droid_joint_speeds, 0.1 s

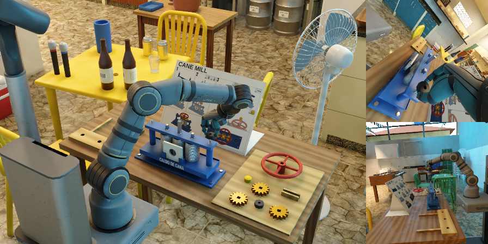R joints 15 26 -26 81 44 96 -124, 441 -138 176, 2 2 -100, 18 98 2, 15, tips 12 21 104, 13 58 105, 5 38 53. Torso joints 475. Base. Camera -652 -720 985, 72 46 -52, 53 -85 0

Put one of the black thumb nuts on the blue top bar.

[-0.05, -0.07, -0.03, 0.14, 0.00, -0.16, 0.10, 1.00, 0.000, 0.000, 0.000, 0.000, 0.000, 0.000, 0.000, 0.000, 0.000, 0.000, 0.000, 0.000, 0.00]
